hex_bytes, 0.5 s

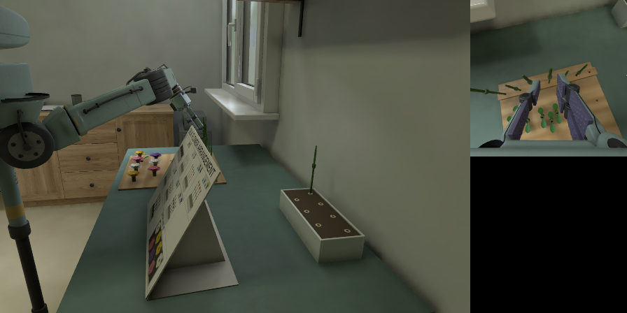R -155 272 1277, 57 82 -3, -6 0 -100, 30. Base. Camera 465, 1 31 95, 100 -2 0

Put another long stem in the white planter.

88080A9FD800800800C11800800800
